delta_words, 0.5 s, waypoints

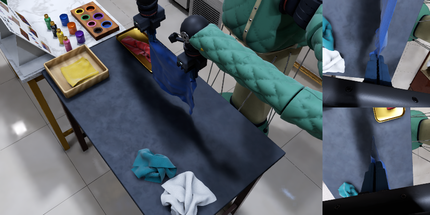R -34 781 898, 8 100 5, 79 -10 60, 2. L 116 781 702, 7 100 6, 79 -9 61, 2. Base. Camera 1104, 0 81 58, 100 0 0

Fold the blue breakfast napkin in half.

R left 71 down 7 near 46 tipnear 2 tipleft 2 close 1 L left 70 down 7 near 49 tipnear 2 tipleft 2 close 2 B500500500
